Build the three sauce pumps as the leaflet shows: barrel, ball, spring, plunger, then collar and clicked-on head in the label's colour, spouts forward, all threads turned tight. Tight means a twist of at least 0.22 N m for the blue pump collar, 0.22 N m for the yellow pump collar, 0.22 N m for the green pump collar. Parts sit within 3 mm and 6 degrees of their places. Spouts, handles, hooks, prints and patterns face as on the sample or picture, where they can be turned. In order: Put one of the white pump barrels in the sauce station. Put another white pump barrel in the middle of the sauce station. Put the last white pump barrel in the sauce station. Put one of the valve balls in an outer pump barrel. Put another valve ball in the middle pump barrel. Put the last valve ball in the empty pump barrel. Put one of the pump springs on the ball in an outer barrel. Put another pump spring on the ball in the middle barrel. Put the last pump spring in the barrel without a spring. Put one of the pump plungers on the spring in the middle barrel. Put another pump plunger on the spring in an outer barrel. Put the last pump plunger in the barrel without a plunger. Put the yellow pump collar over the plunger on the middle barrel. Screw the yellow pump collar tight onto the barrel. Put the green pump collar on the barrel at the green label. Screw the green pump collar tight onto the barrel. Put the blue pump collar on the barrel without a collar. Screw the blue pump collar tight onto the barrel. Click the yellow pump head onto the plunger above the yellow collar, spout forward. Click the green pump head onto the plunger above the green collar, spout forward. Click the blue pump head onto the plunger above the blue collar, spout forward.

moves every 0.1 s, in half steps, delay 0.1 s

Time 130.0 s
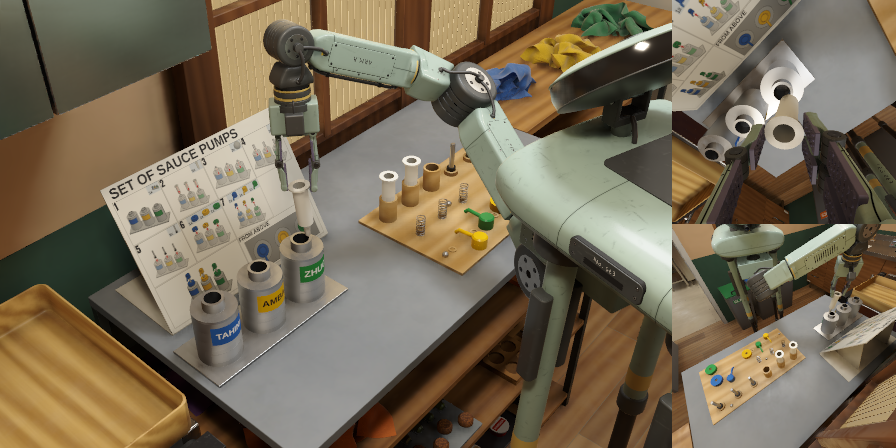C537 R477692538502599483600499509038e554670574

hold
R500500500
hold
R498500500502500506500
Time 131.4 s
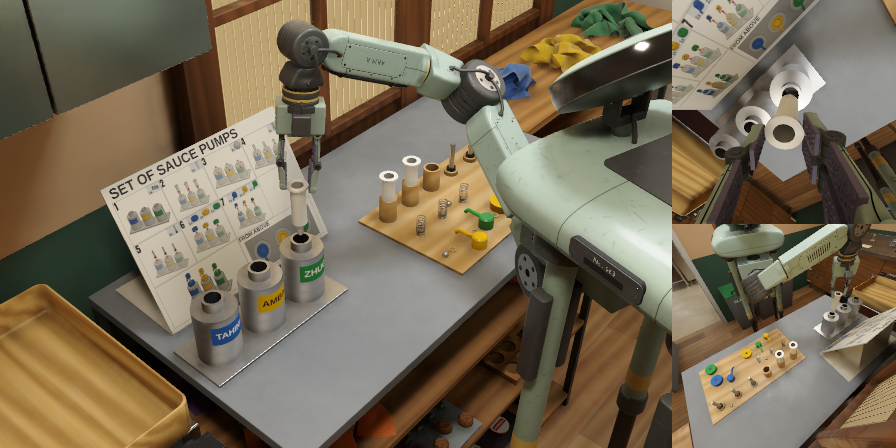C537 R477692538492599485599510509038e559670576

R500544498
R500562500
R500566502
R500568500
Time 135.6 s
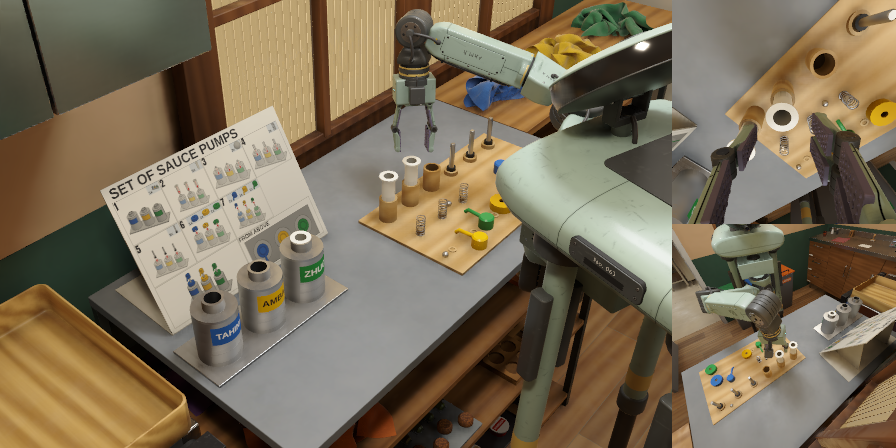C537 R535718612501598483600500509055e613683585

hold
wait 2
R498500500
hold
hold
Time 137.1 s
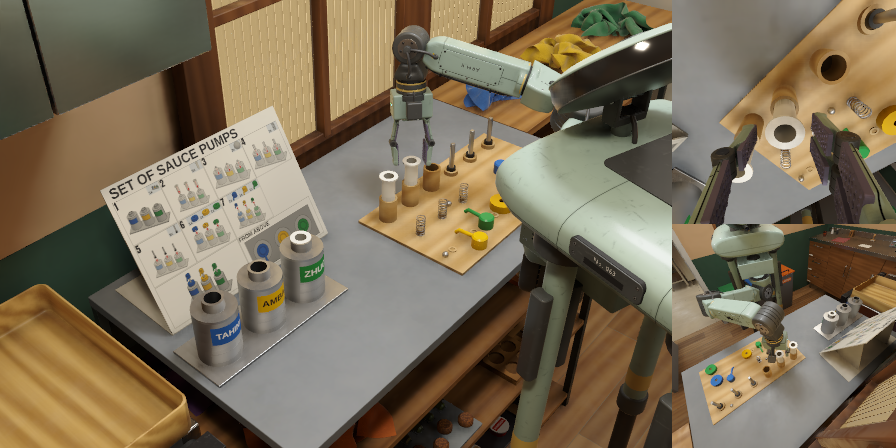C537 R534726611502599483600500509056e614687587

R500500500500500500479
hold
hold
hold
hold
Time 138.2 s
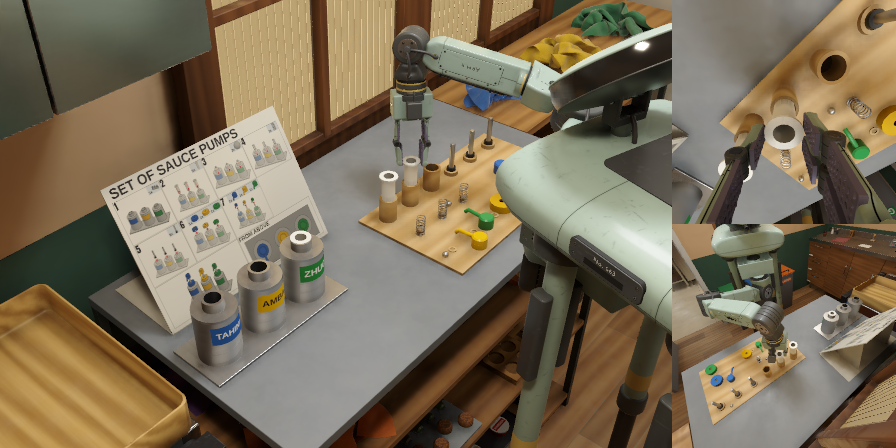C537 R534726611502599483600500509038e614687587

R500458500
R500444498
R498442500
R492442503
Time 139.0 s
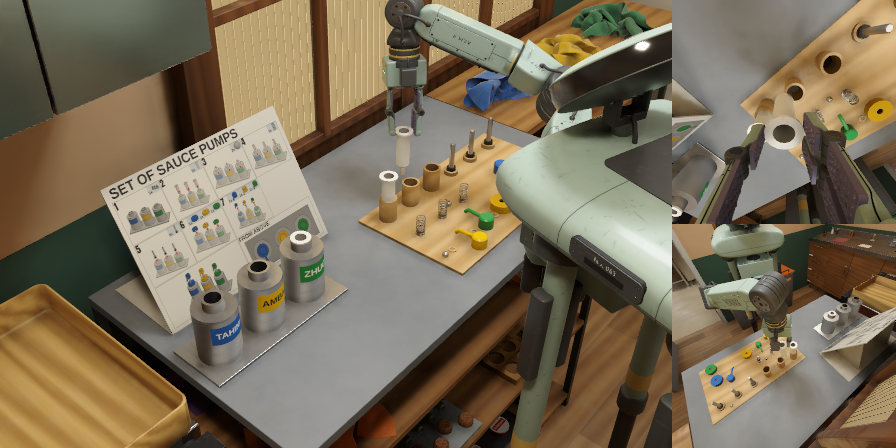C537 R526705610501599484598502521038e602677585

R431464459503436512500
R441472454505430514500
R445478452505428514500
R447480448505426512500
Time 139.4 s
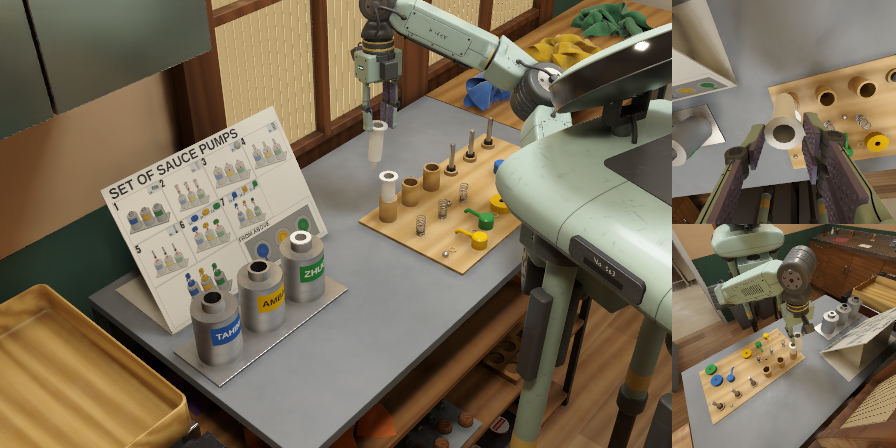C537 R513698601499599488575509566038e591677586

R452484447505430510500
R452486445505428510500
R454486445505430510500
R454486443505428510500
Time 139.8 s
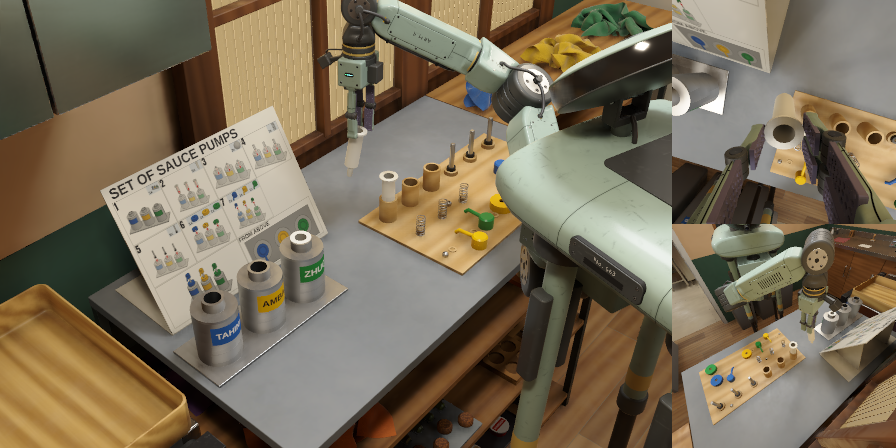C537 R502695590498600491532509594038e583677586

R454488441505428510500
R456490439507428509500
R458492439507428509500e460496491
R458490437508428507500
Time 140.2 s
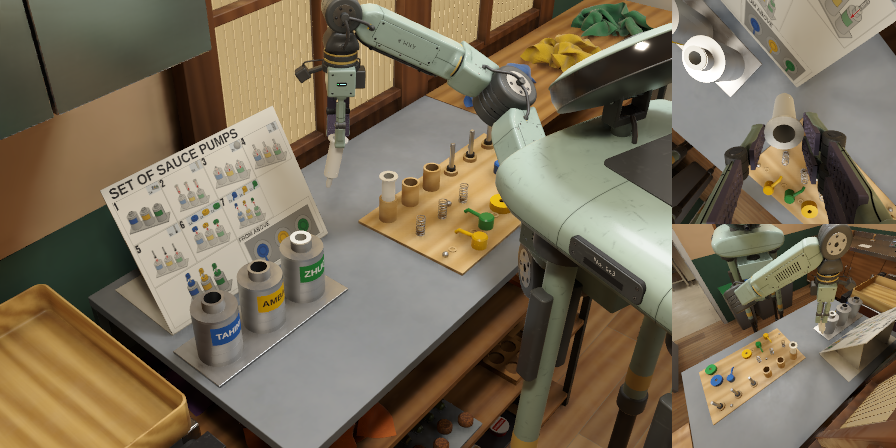C537 R493693577495600494479504598038e574678585

R460490439508430507500
R460492439510430507500
R458494437510426507500
R460494437510428505500
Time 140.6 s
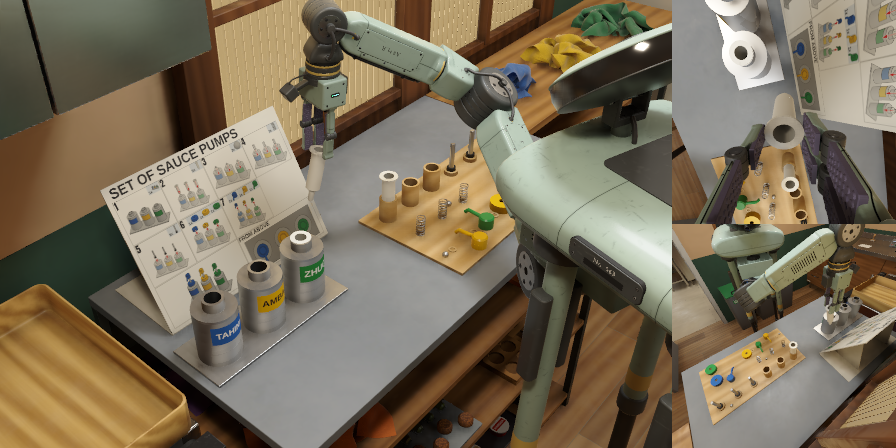C537 R484691564493600498433497574038e564677582

R460496435510428505500e453496481
R462496437510430503500e455494479
R462496435510428503500e451494477
R462496435510428503500e452496475
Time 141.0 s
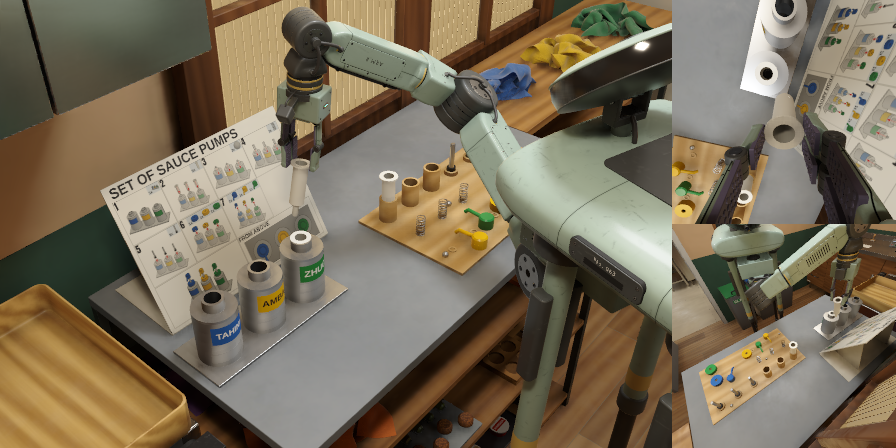C537 R476690550491600501405491530038e553677578

R464498435512428503500
R464498433512428501500
R464498433512428501500
R464500435512428501500
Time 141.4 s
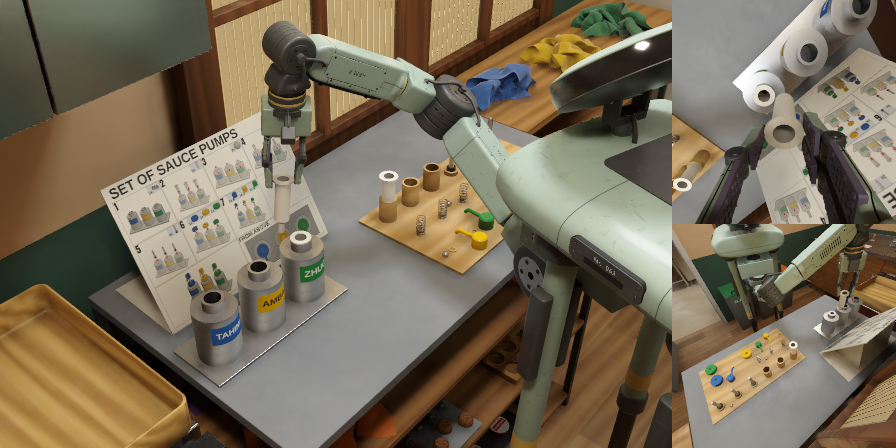C537 R469690536489599505403490477038e543676571

R466502434512428499500
R466504434514428499500
R466506436514432499500
R470510444512438499500
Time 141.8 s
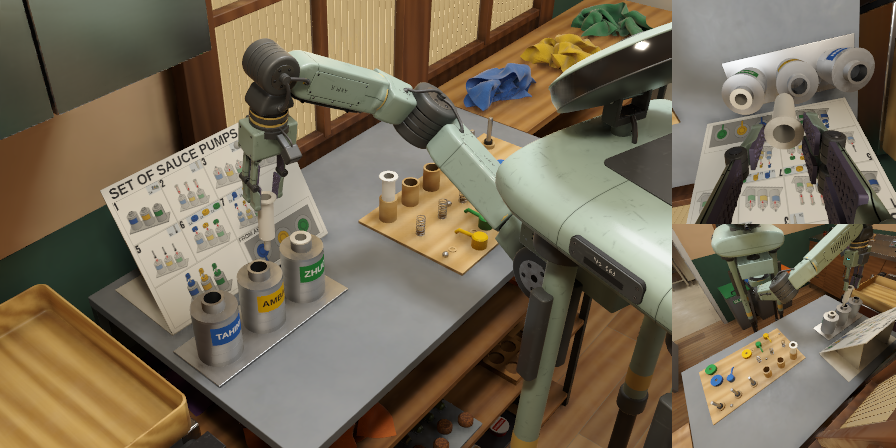C537 R461690522487599508428496431038e533676563

R479512460508452499500
R489510479504472498500
hold
hold
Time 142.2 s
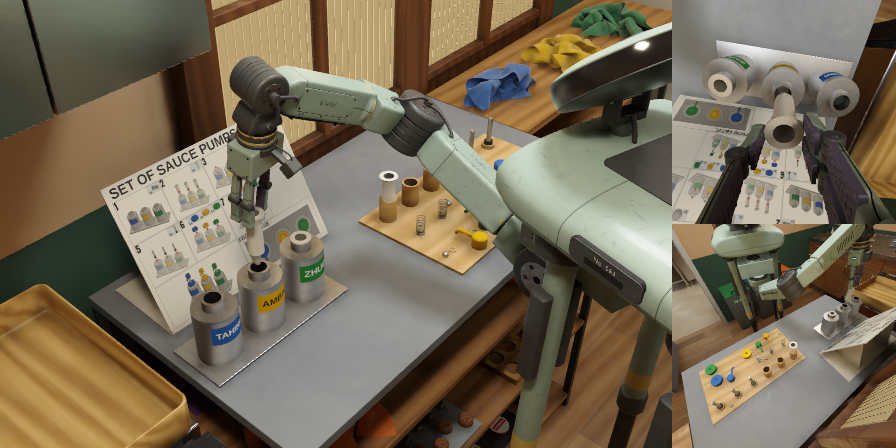C537 R458692517486599509445500416038e529677559

hold
hold
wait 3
R502520504
R500542506
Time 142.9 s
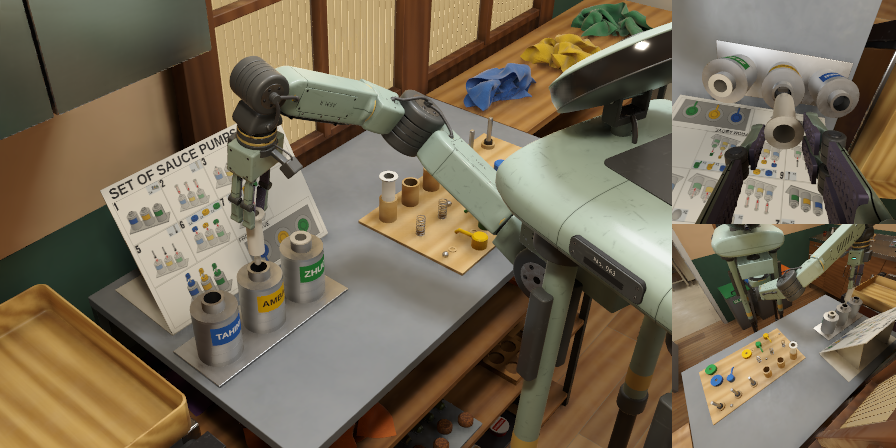C537 R459692517486599509445500416038e529677560

R500560506e510522525
R500568500e518510523
R500572500e516512523
R500570500
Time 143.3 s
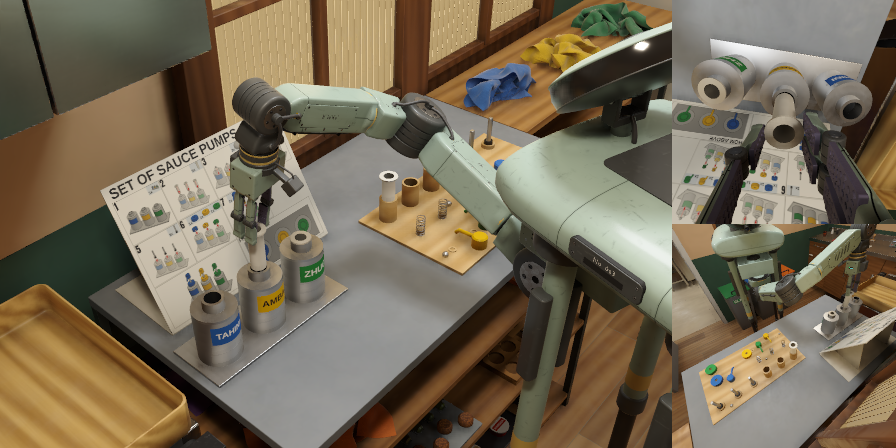C537 R459705518486599509445500416038e532681565

R500564500
R500554500
R500540500
R500530500
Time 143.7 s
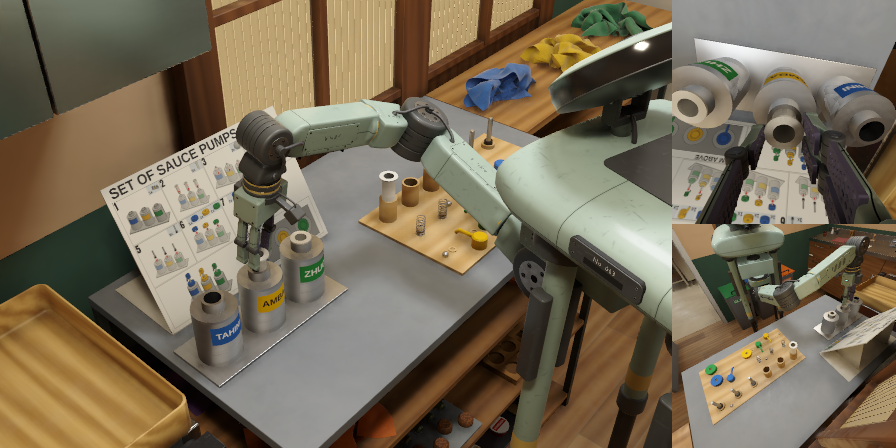C537 R459718518486599509445500416038e532686568

hold
R500504500
R500500500
hold
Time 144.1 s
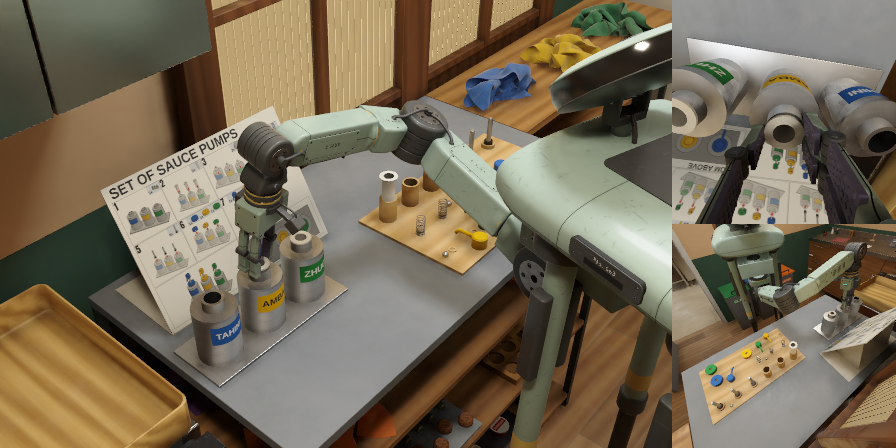C537 R459721518486599509445500416038e532687569

R500500500500500500517
hold
R500498500
hold
hold
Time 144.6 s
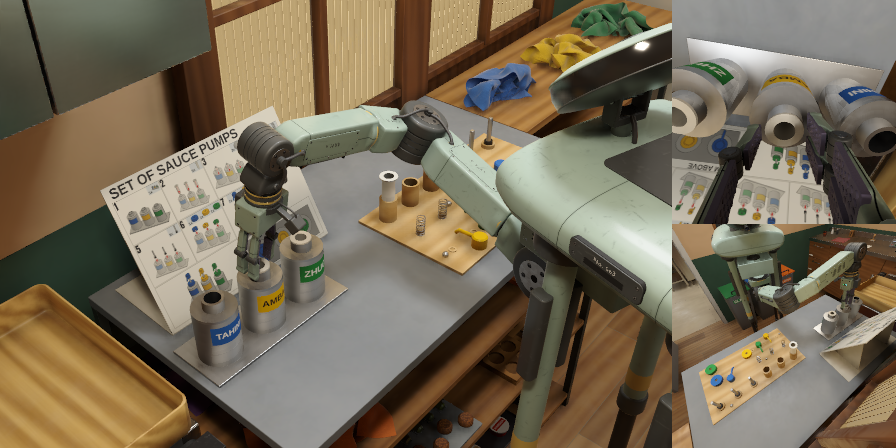C537 R459721518486599509445500416055e532687569

hold
R502498502
R507482509
R517466521500504500500
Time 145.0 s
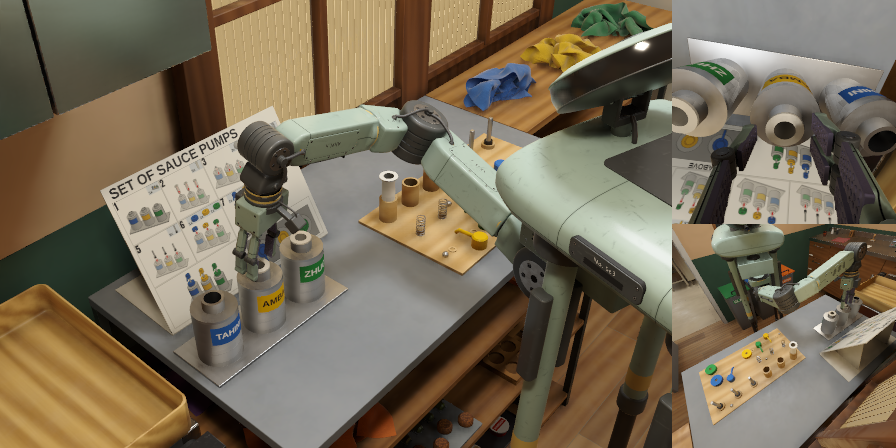C537 R459719518486599509445500416056e533686569

R539464549500514500500
R561472576498524500500
R574482593498534498500
R579490600498542498500
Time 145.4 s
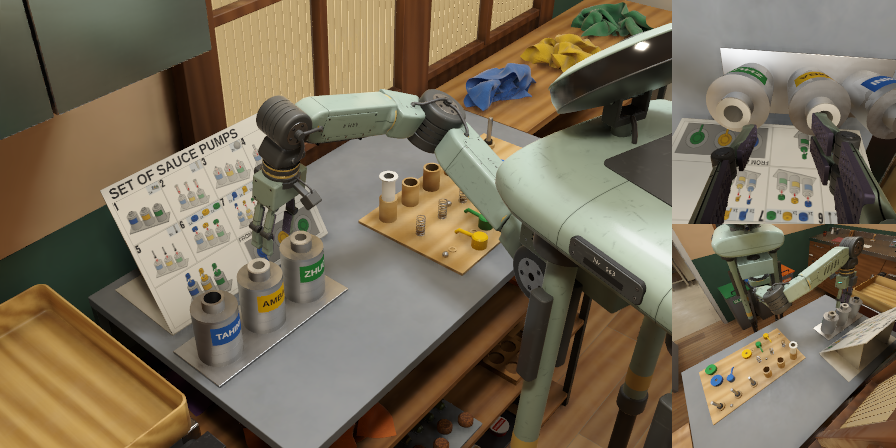C537 R470713532488599510433499426056e546684577

R579498600498546498500e601484543
R579502600498548498500e608480535
R579504600498546496500e602486527
R580506598500546496500e597500525
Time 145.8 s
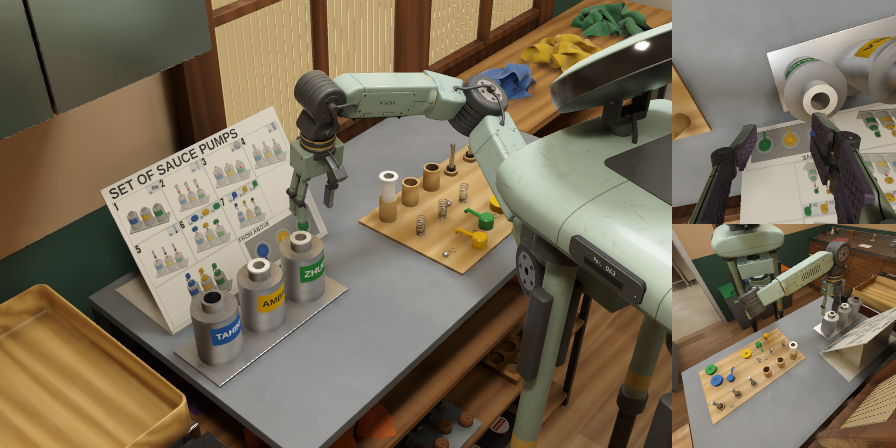C537 R487713553492599512412499452056e567681585

R581508600500548498500e597506521
R580508598502546498500
R579510602502546498500
R577510599502546498500
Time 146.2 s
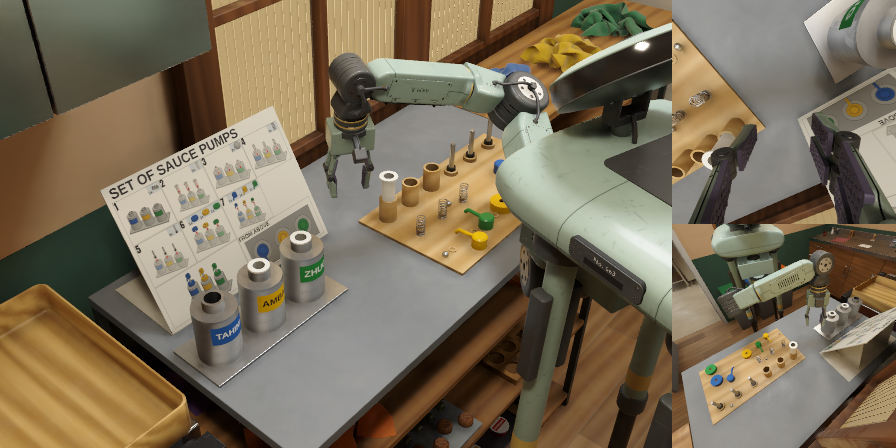C537 R504715574498599514401500484056e588683589

R578512597502546498500
R574512591504542500500e579494489
R559510572504534500500e567476481
R543506551504524500500e545478483
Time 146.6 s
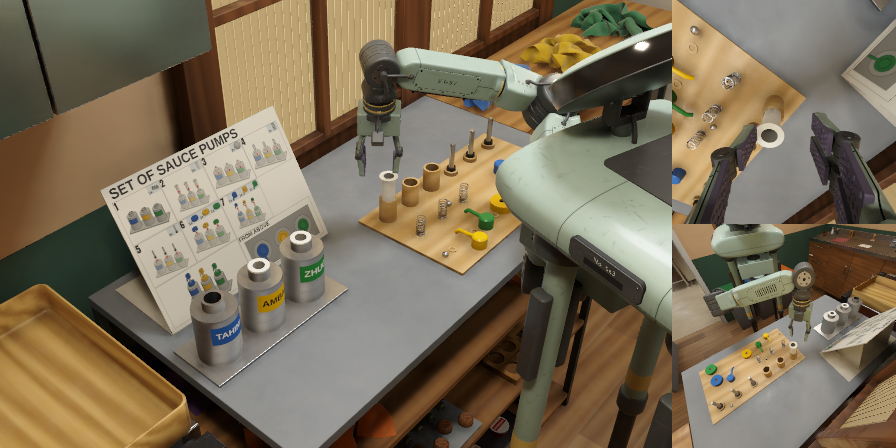C537 R519717592502599516401500514056e604682587

R520504525502514498500
R505502508
hold
R500500500
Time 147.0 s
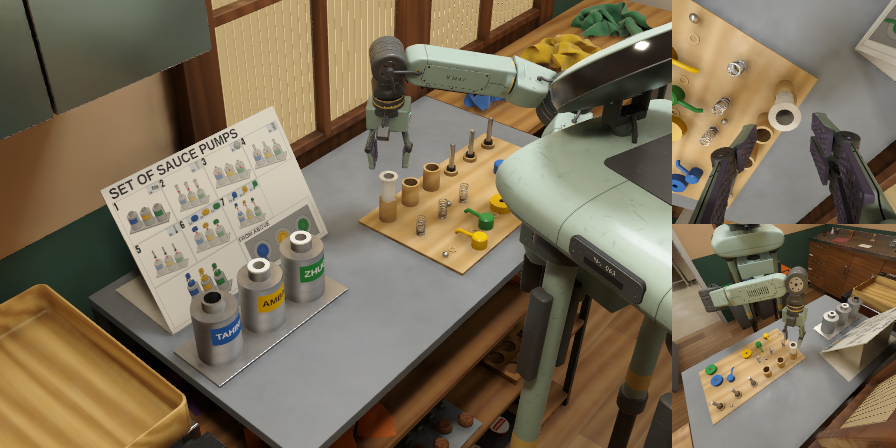C537 R521718596504599516402500520056e606681586

R500504500
R500520500
R500536500
R500542502
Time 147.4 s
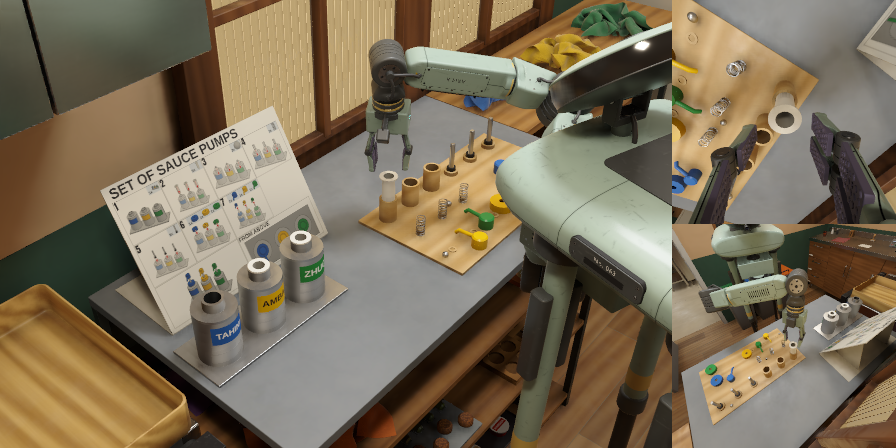C537 R521722596504599517402500520056e607683587

R500534502500498502500
R500520500
hold
hold
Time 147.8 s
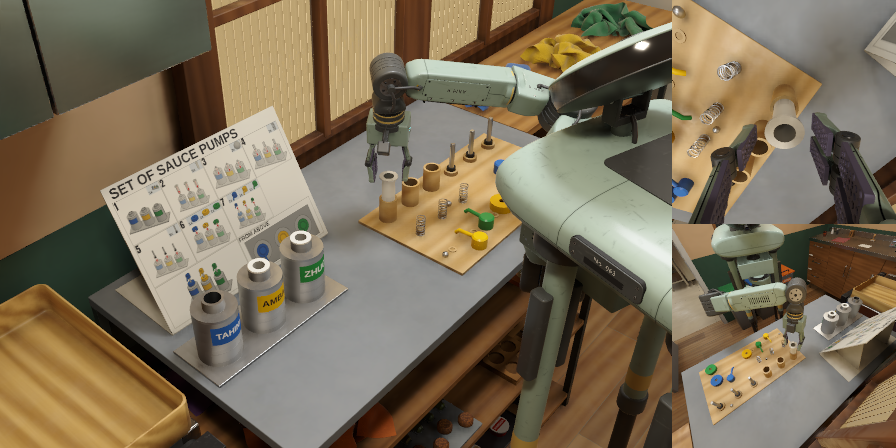C537 R521726596503599517402500519056e608685587

hold
R500500500500500500479
hold
hold
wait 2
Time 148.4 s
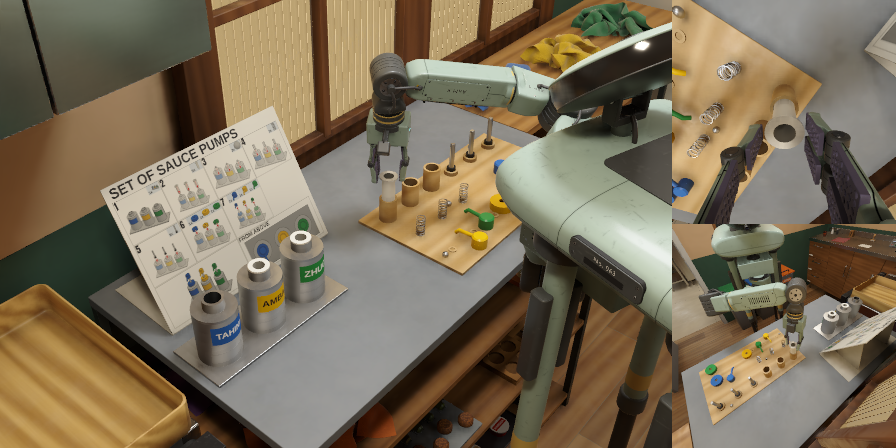C537 R521726596503599517402500519039e608685587

hold
hold
hold
R500478500
R500456500
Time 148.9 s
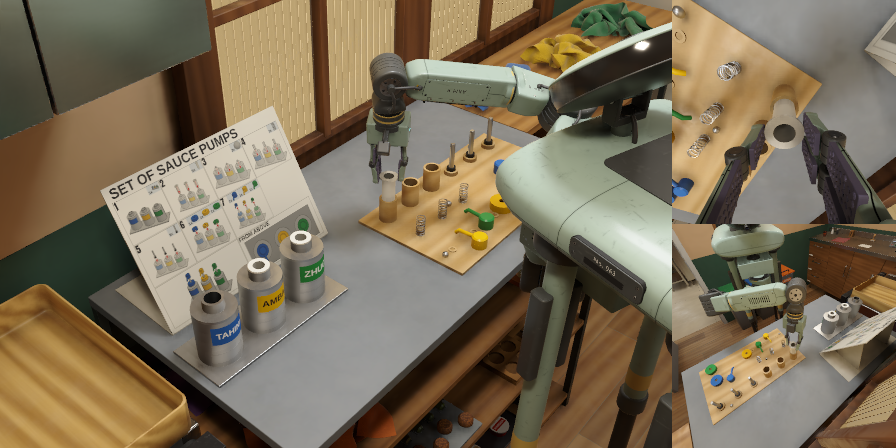C537 R521726596503599516402500519038e608685587

R500442500
R498440498
R497436492
R492434477500498498500
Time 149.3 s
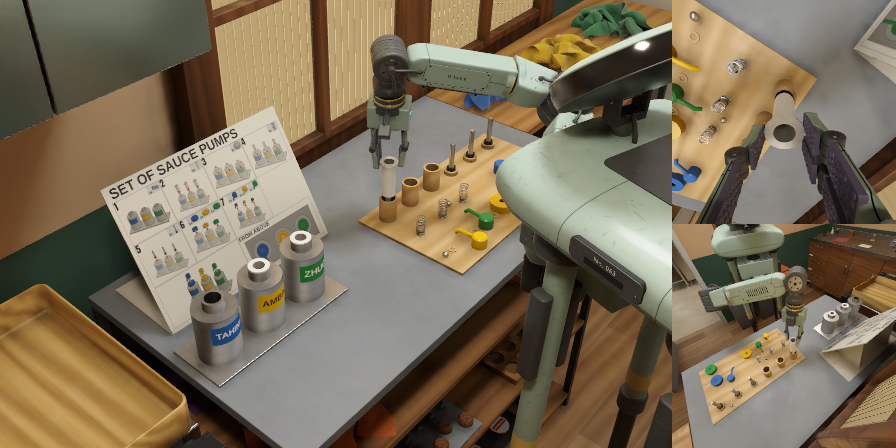C537 R521714596503599516402499519038e606679585

R479438448500492498500
R466442417498482500500
R453452395498472500500
R446458384496464500500
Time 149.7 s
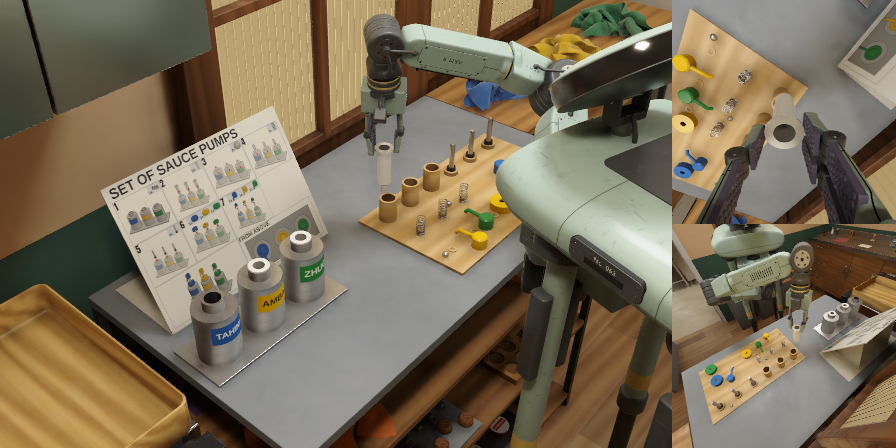C537 R516701583502599516401500510038e597671582

R440468384496460500500
R434476385496458500500
R428478385498458500500
R425482391498460500500
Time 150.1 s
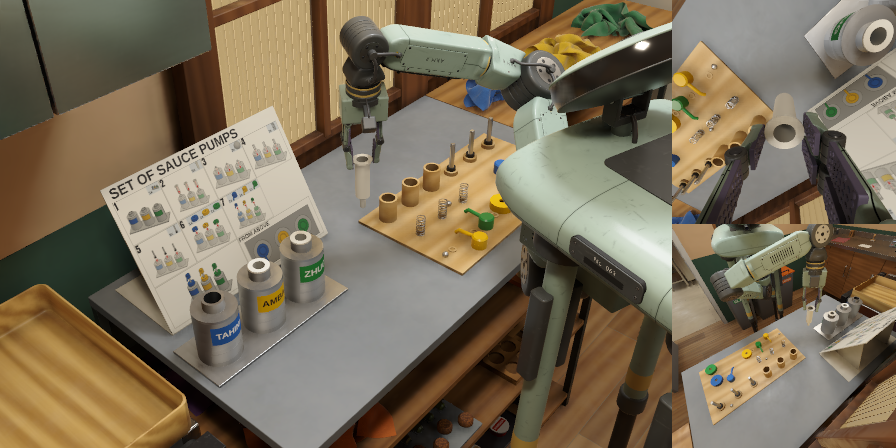C537 R503695558498599515402501481038e580666579

R421484392498460502500
R415486392498458502500
R413488398498458502500e393500459
R409490400498458502500e389506450
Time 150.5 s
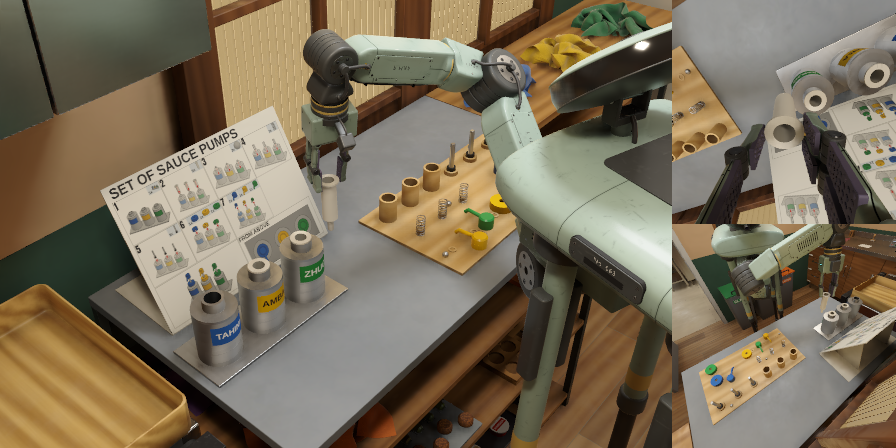C537 R486691536494599512412501453038e558664571

R404494405500460502500e394508443
R400496409502458504500
R396498415502458504500
R391500416502458504500
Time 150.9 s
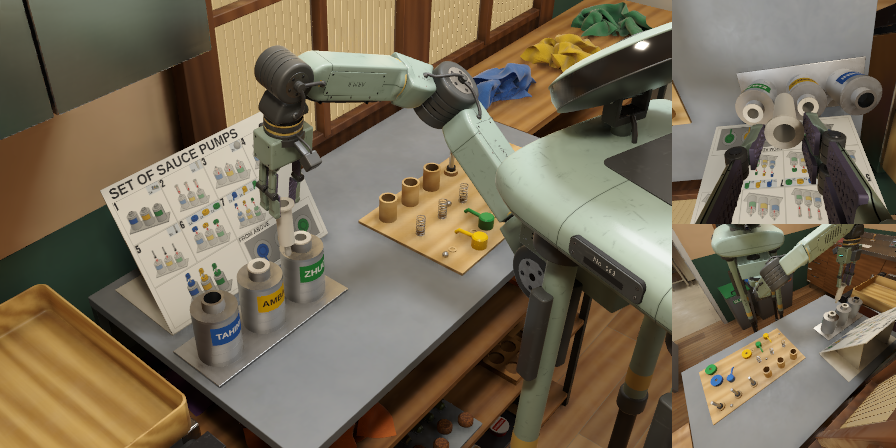C537 R466689516490599510430500429038e536665557

R393504423502460504500
R400508433502464506500
R423512453502472504500
R448516472502482504500
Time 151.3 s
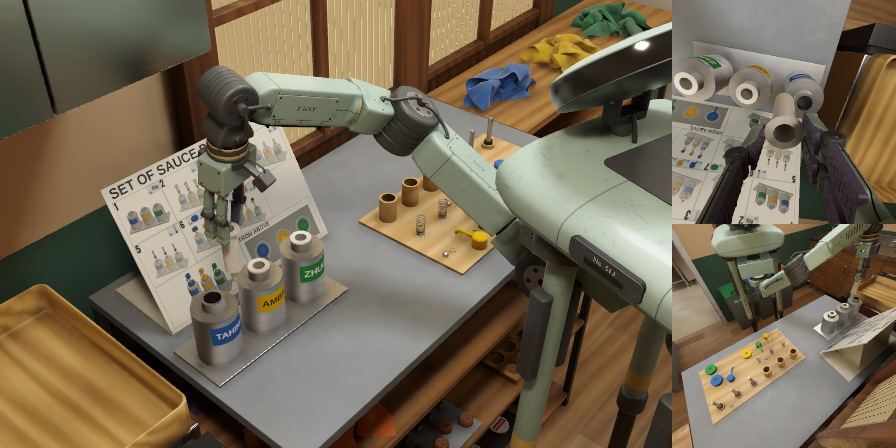C537 R445690500486599507452500412038e521668539

R473512490502490504500
hold
R498500502500500500500
hold
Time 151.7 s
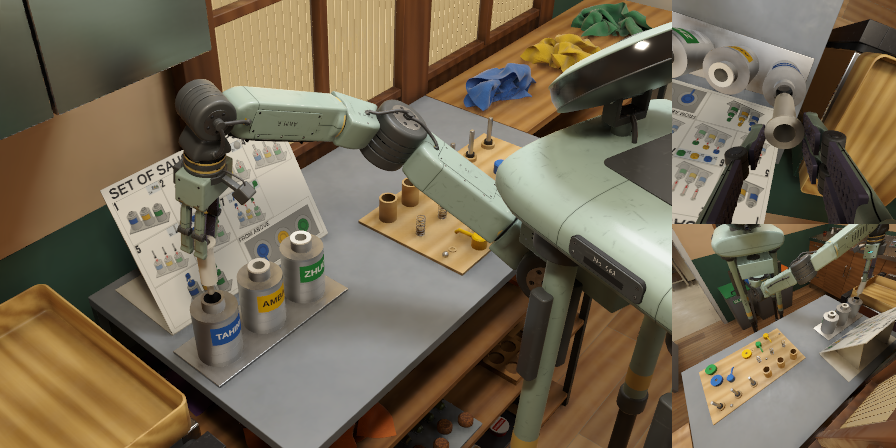C537 R440692497484598507458500409038e519670537

hold
R500522500
R500544500
R500562502
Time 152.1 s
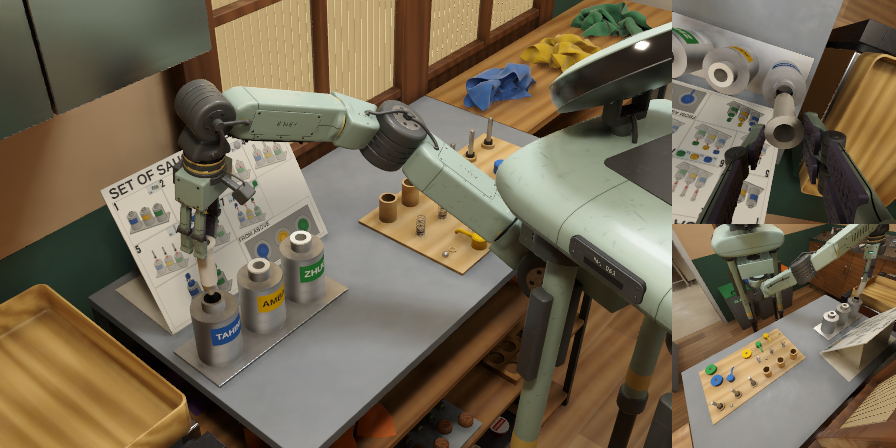C537 R440695497485599508457500410038e519671539

R500566502
R502570500498500500500
R500572500
R500564500
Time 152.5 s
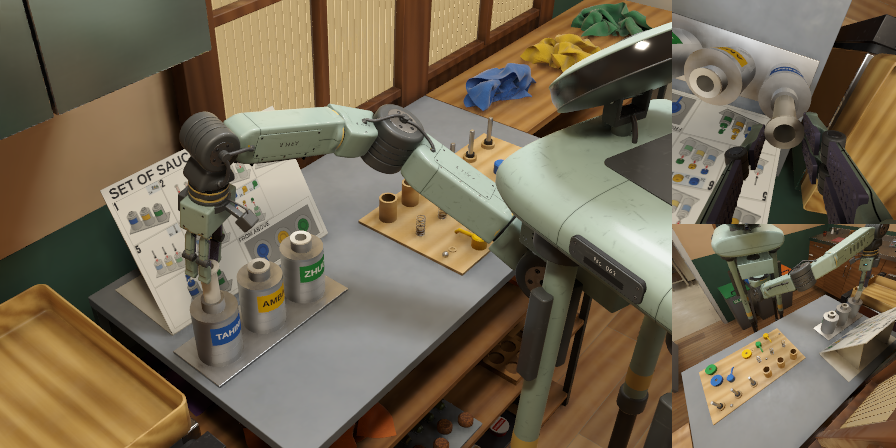C537 R440709497485599507457500410038e518677545

R500554500
R500538500
R500528500
R500514500
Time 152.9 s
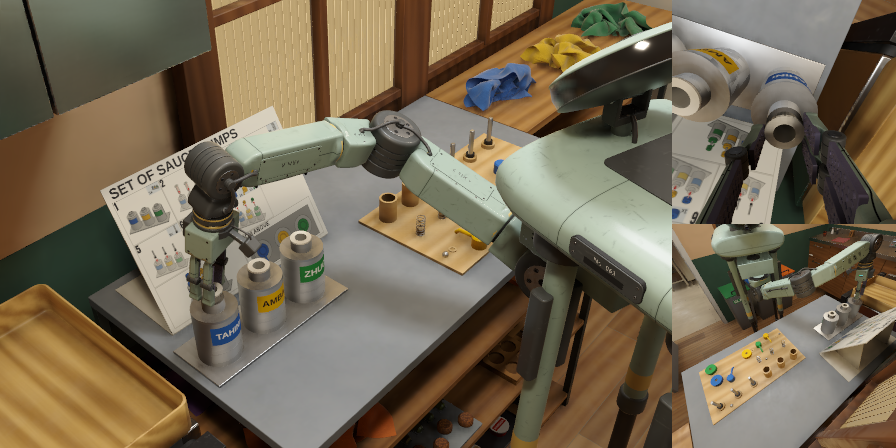C537 R440720497485599507457500410038e518681548

hold
R500500500
hold
R500500500500500500517
hold
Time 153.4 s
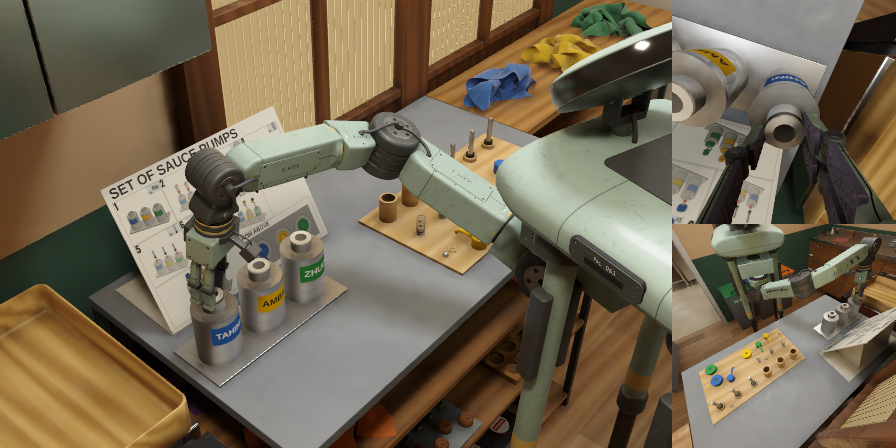C537 R440721497485599507457500410039e518682548

R500498500
hold
hold
hold
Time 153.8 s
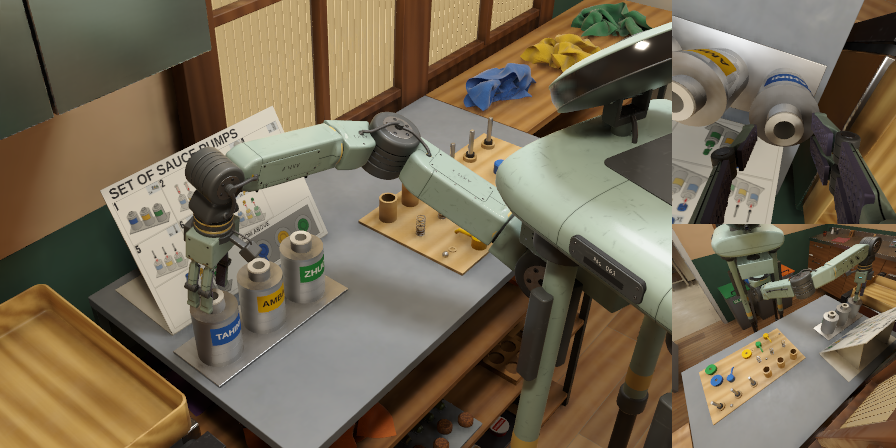C537 R440721497485599507457500410056e518682548

R502498502
R506482506
R515464517
R535456544500504500500
R557460570498508500500
